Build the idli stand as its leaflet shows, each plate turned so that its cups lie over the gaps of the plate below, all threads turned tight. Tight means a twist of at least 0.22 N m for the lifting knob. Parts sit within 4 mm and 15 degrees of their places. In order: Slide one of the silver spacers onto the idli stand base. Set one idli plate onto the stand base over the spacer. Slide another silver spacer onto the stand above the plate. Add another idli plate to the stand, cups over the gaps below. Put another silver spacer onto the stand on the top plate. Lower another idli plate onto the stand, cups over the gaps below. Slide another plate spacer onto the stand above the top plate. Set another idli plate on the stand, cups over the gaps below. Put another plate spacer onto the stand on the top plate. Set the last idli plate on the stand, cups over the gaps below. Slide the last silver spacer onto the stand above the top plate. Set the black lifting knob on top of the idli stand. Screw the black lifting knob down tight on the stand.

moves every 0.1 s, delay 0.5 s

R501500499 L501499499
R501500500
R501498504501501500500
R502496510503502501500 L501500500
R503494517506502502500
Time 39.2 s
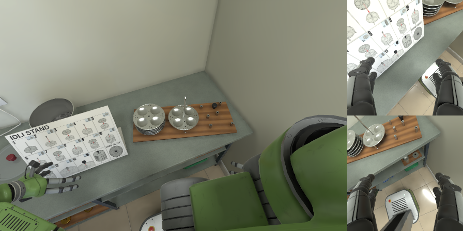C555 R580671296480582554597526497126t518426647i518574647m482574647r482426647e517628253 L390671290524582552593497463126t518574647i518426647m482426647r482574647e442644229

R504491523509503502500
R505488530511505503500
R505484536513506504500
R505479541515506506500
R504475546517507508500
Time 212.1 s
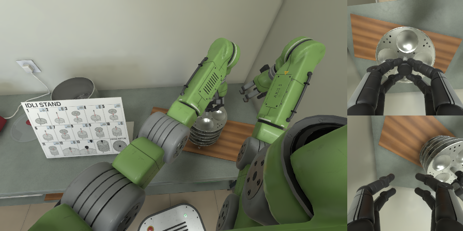C556 R583629362491595528405500469044t518470647i518530646m482530646r482470646e559608285 L539639355501600500401501515008t519511646i518487646m482490645r482510645e496588290

L498501497500561500500
L498501497500561500500
L498501497500562500500
L497501497500562500500
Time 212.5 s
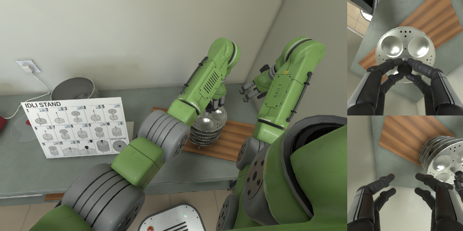C556 R583629362491595528405500469044t518470647i518530646m482530646r482470646e559608285 L539639355500600500448500585008t519511646i518487646m482490645r482509645e496586290

L497501498500561500500
L497501498500561500500
L497501498500562500500
L498501498500562500500
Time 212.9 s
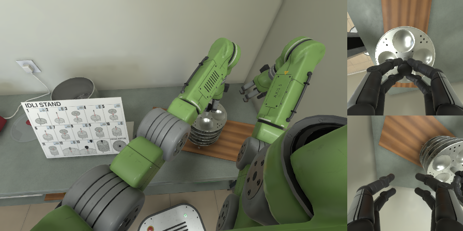C556 R583629363491595528405500469044t518470647i518530646m482530646r482470646e559608285 L539639354500600500542500591008t519512646i518488646m482490645r482510645e496583290

L498501498500561500500
L498501498500561500500
L498501498500562500500
L498501498500562500500
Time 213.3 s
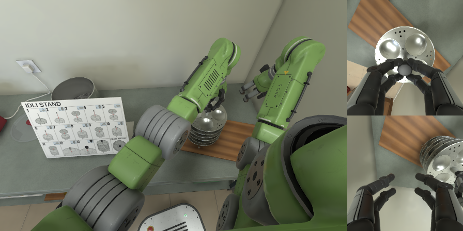C556 R583629363491595528405500469044t518470647i518530646m482530646r482470646e559608285 L539639355500600500593500537008t519512646i518488646m482490645r482510645e496581290

L498501498500561500500
L498501498500548500500
L498501498500525500500
hold
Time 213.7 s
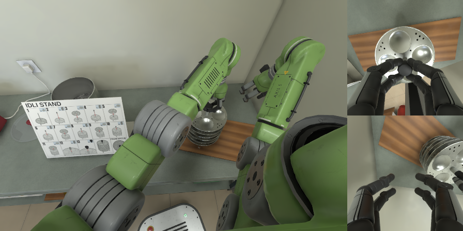C556 R583629363491595528405500469044t518470647i518530646m482530646r482470646e559608285 L539639355500600500582500443008t519512646i518488646m482490645r482510645e496575290

L499500498500501500500
hold
hold
Lt500495498i500508498m500506498r500493498
